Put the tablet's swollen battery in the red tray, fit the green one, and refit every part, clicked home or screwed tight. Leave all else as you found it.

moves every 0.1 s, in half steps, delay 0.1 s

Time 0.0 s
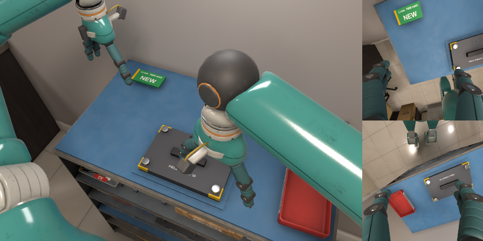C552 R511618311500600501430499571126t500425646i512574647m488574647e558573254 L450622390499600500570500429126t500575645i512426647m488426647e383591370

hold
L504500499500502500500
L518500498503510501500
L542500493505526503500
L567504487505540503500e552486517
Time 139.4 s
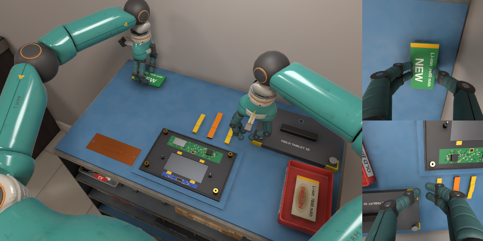C552 R538659362495600501409495541008t500488645i512513646m488513646e579598298 L466667429500600499542501591037t500527645i512473646m488473646e412608378

R470500537t500499501i500499501
R485500519t500501500i500499500
Rt500505499i500497499m500496499
Rt500501500i500499500m500499500
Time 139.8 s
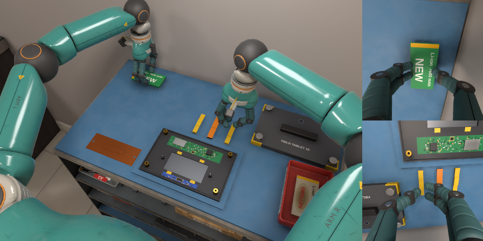C552 R531659371495600502409495542006t500488645i512512646m488511646e572599306 L466667429500600499542501591037t500527645i512473646m488473646e412608378

R502500499t500503499i500497499m500497499
Rt500497501i500501501m500502501
Rt500488505i500510504m500510504
Rt500472507i500531507m500527506
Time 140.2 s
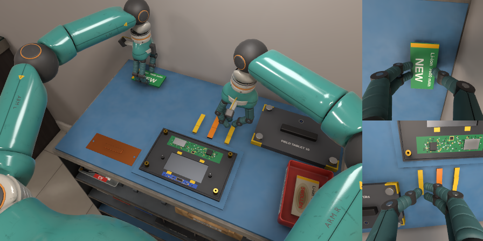C552 R531659371495600502409494542003t500490645i512510646m488510646e572599306 L466667429500600499542501591037t500527645i512473646m488473646e412608378

Rt500452505i500541505m500550503
Rt500451499i500549499m500549499
Rt500464496i500532497m500533497
Rt500479494i500524494m500522494
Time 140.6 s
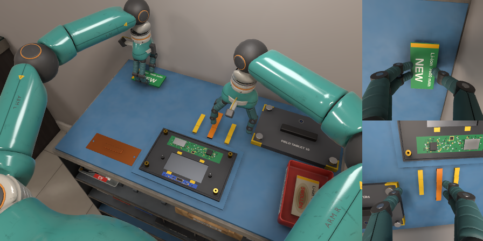C552 R531659371495600502409494542100t500441651i512556652m488558651e572599306 L466667429500600499542501591037t500527645i512473646m488473646e412608378

Rt500489496i500513495m500512496
Rt500493497i500508497
Rt500500499i500501499m500500499
R498500501497500497500t500512500i500490500m500489500 L500502500
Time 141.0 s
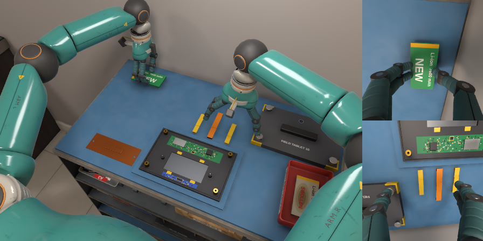C552 R531659371495600502409494542126t500425646i512573647m488573647e572599306 L466667429500600499542501591037t500527645i512473646m488473646e412608378

R499500503496500493500i500489500m500488500 L500498500
R499500503498500492500t500511499i500490499m500489499 L501492502
Rt500507499i500490499m500489499 L500484500
Rt500506500i500489500m500489500 L502470493
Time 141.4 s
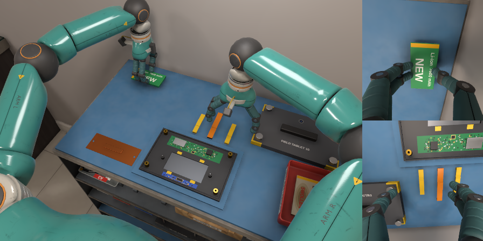C552 R531659371499600500409499542104t500439646i512561647m488560647e570598307 L466667429500600499542501591037t500527645i512473646m488473646e412608378

Rt500505500i500488500m500487500 L505458484
Rt500505500i500488499m500487497 L515466455
Rt500507500i500488495m500488493 L527482422
Rt500508500i500488490m500487486 L535494400e477476495
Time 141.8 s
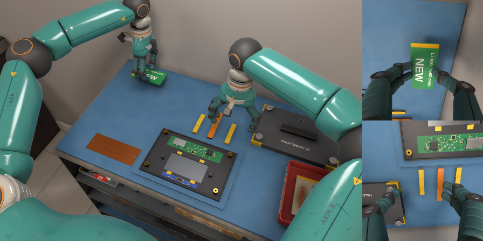C552 R531659371499600500409499542083t500445646i512546646m488544645e570598307 L469660422500600499542501591037t500527645i512473646m488473646e409604378

Rt500509499i500487485m500488487 L539496393
Rt500509496i500489489m500489491 L538498389498500501500
Rt500509492i500489493m500490496 L538500389
Rt500510489i500490498m500491499 L538500391
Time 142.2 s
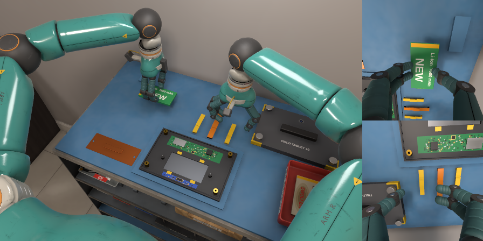C552 R531659371499600500409499542056t500456644i512531632m488529631e570598307 L477659398500600499542501591037t500527645i512473646m488473646e405599376

Rt500512487i500489499m500495499 L538500391
Rt500510491i500495500m500495500 L539500388
Rt500508495i500495500m500495500 L538500391e534482495
Rt500506499 L538500391e546482493
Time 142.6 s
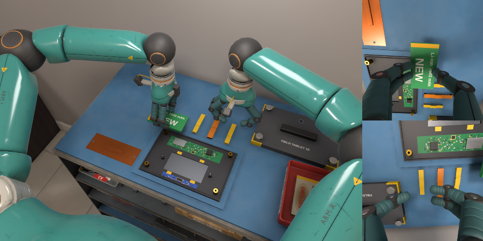C552 R531659371499600500409499542034t500470630i512521631m488522630e570598307 L485659373500600499542501591037t500527645i512473646m488473646e409597376

Rt500505500 L538500391e552482492
Rt500508500 L537500395
Rt500506500 L534500405499500498500
Rt500505500 L522508432
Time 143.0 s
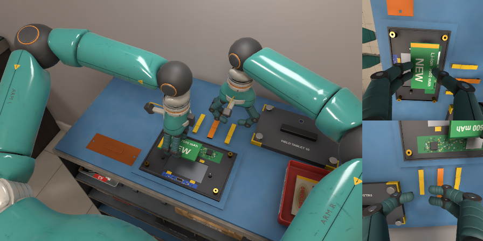C552 R531659371499600500409499542024t500477630i512518631m488518630e570598307 L494659350499600499542501591037t500527645i512473646m488473646e421593374

Rt500500499i500498499m500498499 L512514465
Rt500501500i500499500m500499500 L506514485
Rt500501500i500500501 L503508495
Ri500501500m500501500
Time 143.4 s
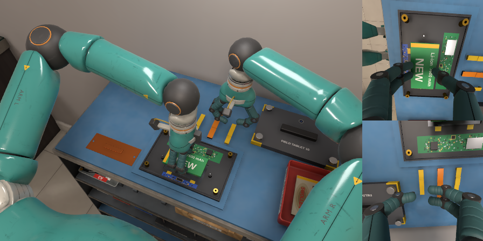C552 R531659371499600500409499542020t500480629i512517630m488517630e570598307 L496662342500600499542501591037t500527645i512473646m488473646e428593373

Rm500501500 L500500500
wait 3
L499512498
L499524496
L499522496
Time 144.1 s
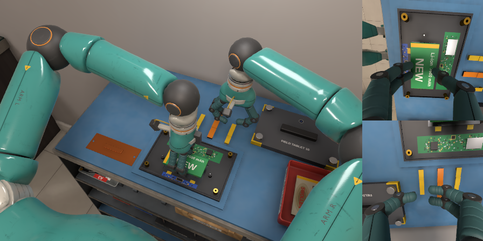C552 R531659371499600500409499542020t500481630i512518630m488518630e570598307 L496663342500600499542501591037t500527645i512473646m488473646e428593373

L499514498
L499510498
L500506500
L500504500
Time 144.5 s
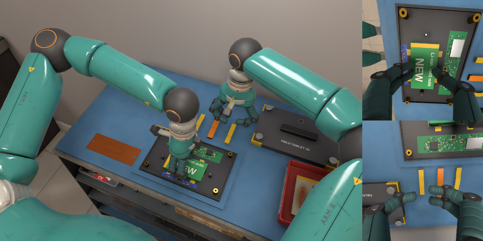C552 R531659371499600500409499542020t500481630i512518630m488518630e570598307 L496667341500600499542501591037t500527645i512473646m488473646e429595373

L500506500
hold
hold
hold
R500512500 Lt500495498i500504499m500504499
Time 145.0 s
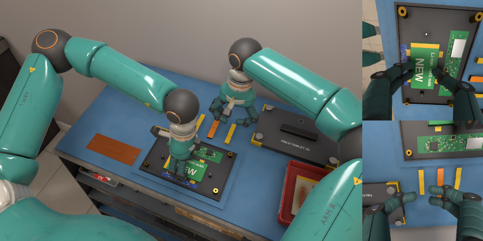C552 R531659371499600500409499542020t500481630i512518630m488518630e570598307 L496668341500600499542501591037t500527645i512473646m488473646e429596373

R500524500 L500500500t500499499i500501500m500501500
R500534500 Lt500504500i500497500m500497500
R500538500 Lt500505501i500495501m500495501
R500536500 L500498500t500505501i500494501
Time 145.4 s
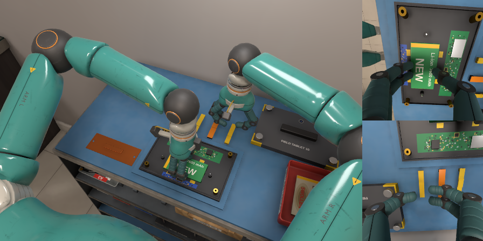C552 R531663371499600500409499542020t500481630i512518630m488518630e571600308 L496668341500600499542501591037t500528645i512473646m488473646e429596373

R500532500 Li500497500m500497500
R500526500 L500494500t500502500i500499500
R500520500 L498488501
R500512500 L490472503
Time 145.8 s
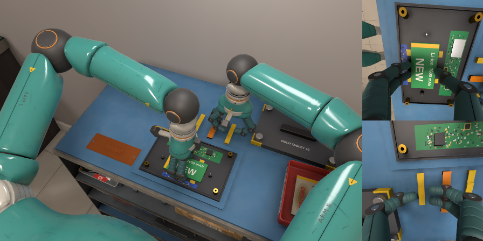C552 R531670371499600500409499542020t500481630i512518630m488518630e571604309 L496667341500600499542501591046t500532646i512469647m488469647e429595373

R500508500 L477462507t500495500i500504500m500504500
L445470518t500488500i500512500m500512500
R498502501t500504500i500496500m500496500 L415488530t500488500i500512500e405488506
Rt500505500i500495500m500495500e498496501 L396498536t500488500i500512500m500512500
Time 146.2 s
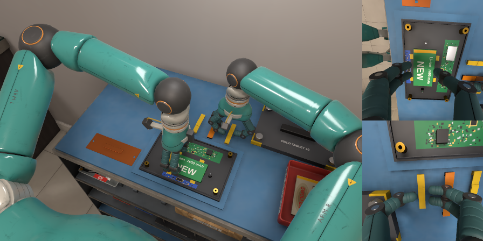C552 R531672371499600500409499542020t500481630i512518630m488518630e571605309 L490661344500600499542501591039t500528646i512472647m488472647e421593374

L388500536t500492500i500508500m500508500
Rt500504500i500495500m500495500 L388500536503500501500t500496499i500503499m500503499
Rt500503500i500495500m500495500 L390502538t500497500i500503500m500503500
Rt500503500i500495500m500495500 L396500536t500498500m500501500
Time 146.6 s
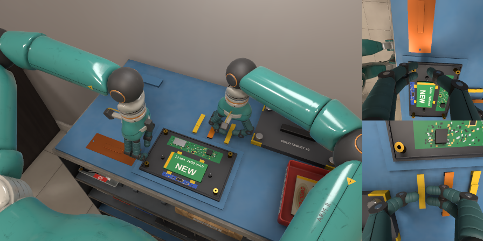C552 R531673371499600500409499542011t500486630i512513630m488513630e571605309 L466660352501600500542500591016t500517646i512483647m488484646e393593372

Rt500504500i500495500m500495500 L405502531t500495498i500504499m500503499
Rt500501498i500499499m500499499 L432506522t500499500i500501500m500501500
Rt500503497i500498498m500498498 L460512513t500497499i500502499m500502499
Rt500505496i500497497m500497497 L485508507t500500501i500502501m500501501
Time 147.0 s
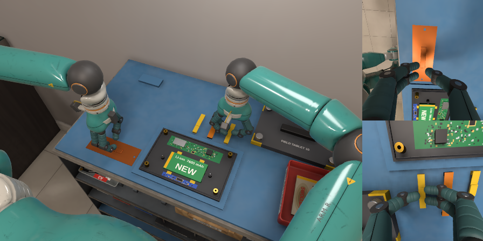C552 R531672371499600500409499542007t500487631i512511632m488511632e571605309 L446661358501600500542500591010t500513644i512486646m488485646e371596364

L497502503i500501500
Rt500506497i500495498m500495498 Lt500497499i500503499m500503499
L500500500t500499500i500501500m500501500
Lt500501500i500499500
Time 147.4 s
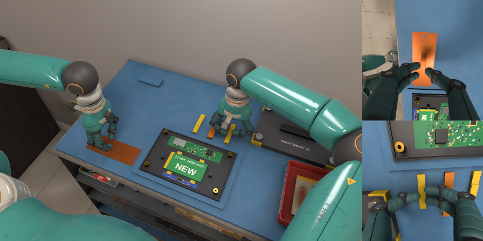C552 R531673371499600500409499542007t500487630i512511631m488511631e571605309 L444662359500600500542500591008t500513645i512488646m488487646e369597363

R500498500 Lt500499500i500501500m500501500
R500494500 Lt500501501i500500501m500501501
R500488500 Lm500501500
R499482498
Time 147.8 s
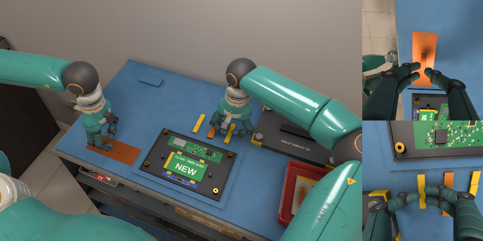C552 R531672371499600500409499542007t500487630i512511631m488511631e571604309 L444662359500600500542500591007t500512645i512488646m488488646e369597363

R496470495
R489458487
R468466460e504472486
R445480434e508472480
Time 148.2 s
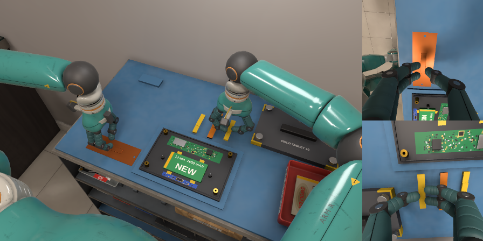C552 R530667370499600500409499542007t500487630i512511631m488511631e571601308 L444662359500600500542500591008t500513646i512488647m488488646e369597363

R430492415e506480485
R425496413e499480492
R429500416e493480498
R435502424e489484504
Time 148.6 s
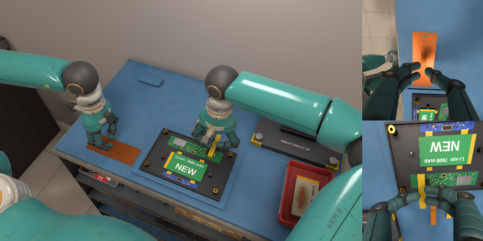C552 R515663353499600501409499542007t500487630i512511631m488511631e572596305 L444662359500600500542500591008t500513646i512488647m488488646e369597363

R455510447
R477518474
R491516490
R497508497
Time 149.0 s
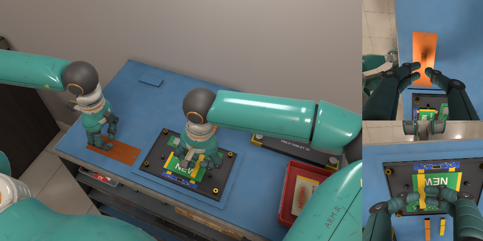C552 R505665341499600500409499542007t500487630i512511631m488511631e570594306 L444662359500600500542500591008t500513646i512488647m488488646e369597363

hold
hold
hold
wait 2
R500508500
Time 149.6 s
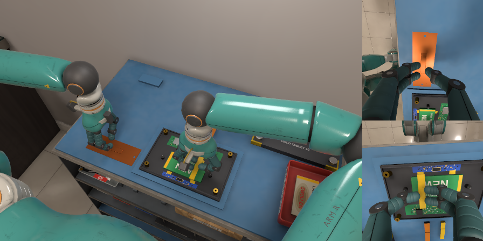C552 R505666340499600500409499542007t500487630i512511631m488511631e570595306 L444662359500600500542500591008t500513646i512488647m488488646e369597363

R502514499
R502516499
R500512500
R500508500
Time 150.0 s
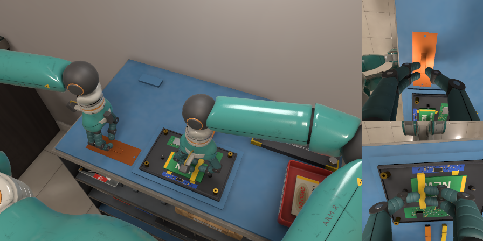C552 R505669340499600500409499542007t500487630i512511631m488511631e570596306 L444662359500600500542500591008t500513646i512488647m488488646e369597363

R500506500
R500506500
hold
hold
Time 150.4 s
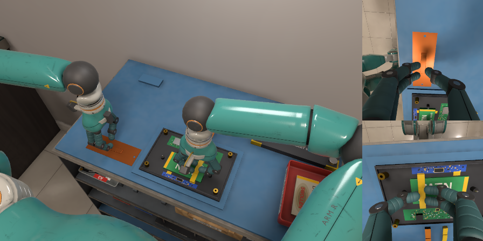C552 R505670340499600500409499542007t500487630i512511631m488511631e570597307 L444662359500600500542500591008t500513646i512488647m488488646e369597363

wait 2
R500504500t500507496i500494496m500493496
R500508500t500508496i500493496
R500512500
R500516500
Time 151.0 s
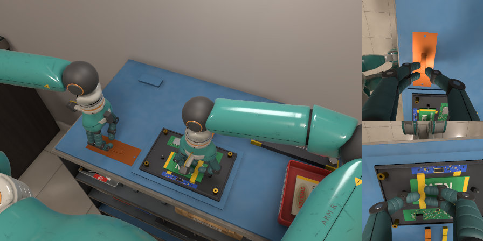C552 R505670340499600500409499542007t500487630i512511631m488511631e570597307 L444662359500600500542500591008t500513646i512488647m488488646e369597363

R500518500
R502522499t500509495
hold
R502520499
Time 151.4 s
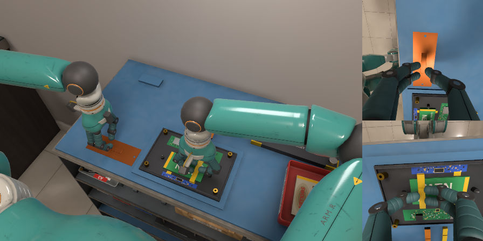C552 R505670340500600500409500542007t500486629i512511630m488511631e570597307 L444662359500600500542500591008t500513646i512488647m488488646e369597363

R502512499
R502506499
R502500499
R500496500
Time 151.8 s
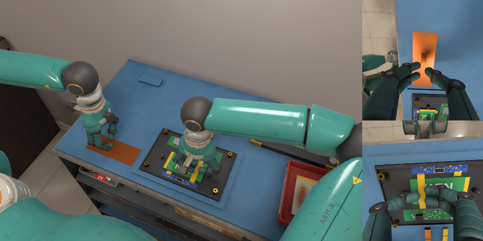C552 R505670340500600499409500542007t500487630i512511631m488511631e570597308 L444662359500600500542500591008t500513646i512488647m488488646e369597363

R500494500
hold
hold
hold
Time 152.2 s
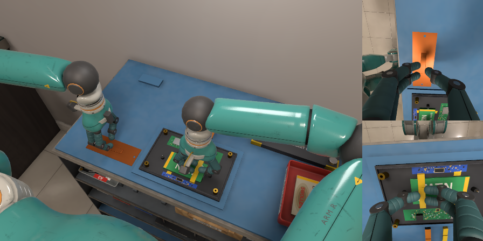C552 R505670340499600500409499542007t500487631i512511631m488511631e570597307 L444662359500600500542500591008t500513646i512488647m488488646e369597363

hold
R500498500t500504497i500496498m500496498
R500500500t500500499i500500501m500500501
Rt500498500i500502500m500502500
R500496500t500497500i500504500m500504500
R500482500t500496500i500505500m500505500e498484494
R500466506i500504500m500504500
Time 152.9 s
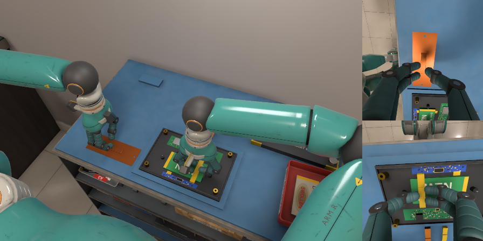C552 R505670340499600500409499542009t500485630i512512631m488512631e570597307 L444662359500600500542500591008t500513646i512488647m488488646e369597363

R504466530t500496499i500505499m500505499
R504476558
R506490582
R506500597i500501500m500501500
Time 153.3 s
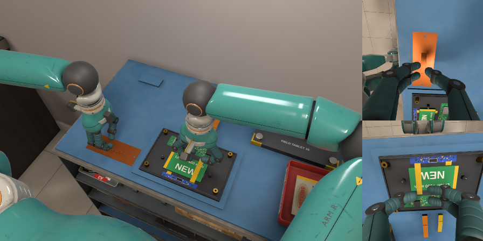C552 R505663347499600500409499542019t500481630i512517631m488517631e568595308 L444662359500600500542500591008t500513646i512488647m488488646e369597363

R507502599e458516539
R507502599e452512539
R507502592t500501500e454514534
R504504578e455516531
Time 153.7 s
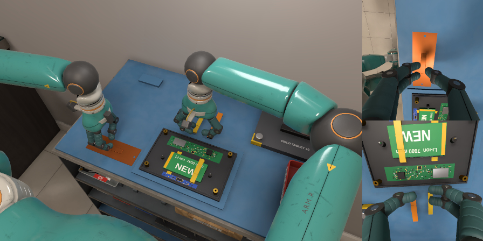C552 R507663369499600500409499542021t500480630i512518630m488518630e559598316 L444662359500600500542500591008t500513646i512488647m488488646e369597363

R505508553 Le501494497
R503510528
R502508512
R499506504500500500500
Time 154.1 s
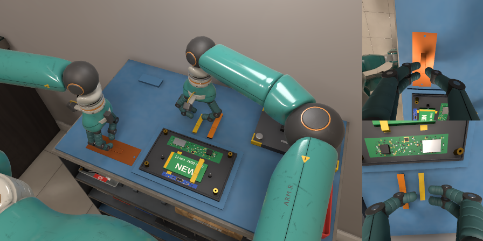C552 R508664381499600500409499542020t500481630i512518630m488518630e552601321 L444662359500600500542500591008t500513646i512488647m488488646e369596363

hold
hold
hold
hold
hold
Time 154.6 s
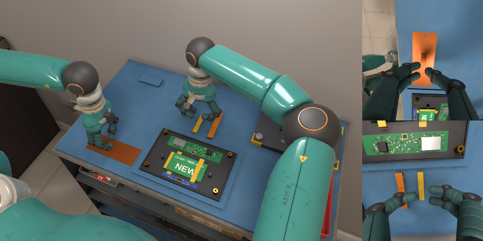C552 R508665382499600500409499542020t500481630i512518630m488518630e551602321 L444662359500600500542500591008t500513646i512488647m488488646e369596363

R500504500
R502512499
R502522499500502500500
R502528499
R500526500
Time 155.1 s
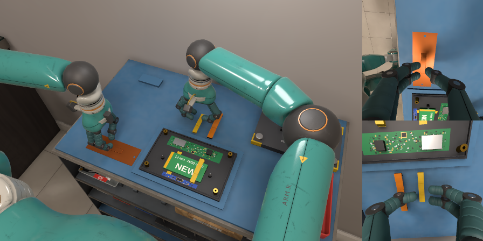C552 R508666382499600500409499542020t500481630i512518630m488518630e552603321 L444662359500600500542500591008t500513646i512488647m488488646e369596363

R500520500
R500512500
R500508500
hold
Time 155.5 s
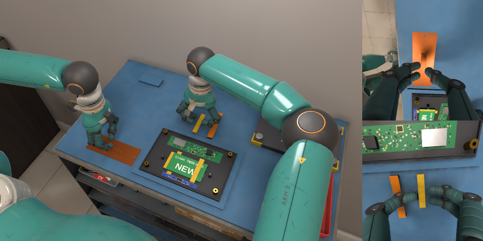C552 R509672382499600500409499542020t500481630i512518630m488518630e552606322 L444662359500600500542500591008t500513646i512488647m488488646e369596363

R500502500
R500502500t500504500i500496500m500496500
Rt500505500i500495500m500495500
Ri500495500m500495500
